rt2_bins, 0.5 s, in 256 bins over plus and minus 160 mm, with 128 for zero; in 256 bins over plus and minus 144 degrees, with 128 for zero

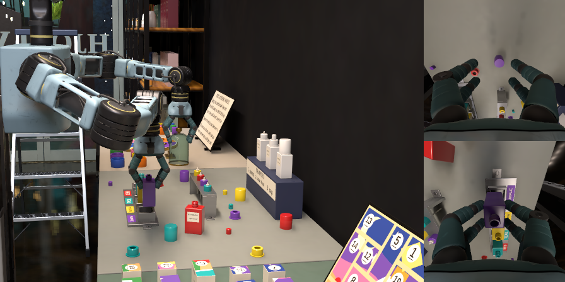R 345 -142 111, -1 0 -100, -100 0 1, 28, tips 19 -22 130, 19 22 131, -19 22 131, -19 -22 131. L 483 303 147, -1 0 -100, 100 -1 -1, 53, tips 19 34 131, 19 -35 131, -19 -35 131, -19 35 131. Base. Camera 238 -1669 523, 18 97 -19, 98 -18 2

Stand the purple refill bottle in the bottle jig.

0 125 128 130 128 128 128 225 128 128 128 128 128 128 128 128 128 128 128 128 125 128 129 128 128 128 133 128 128 128 128 128 128 128 128 128 128 128 128 128 128 128
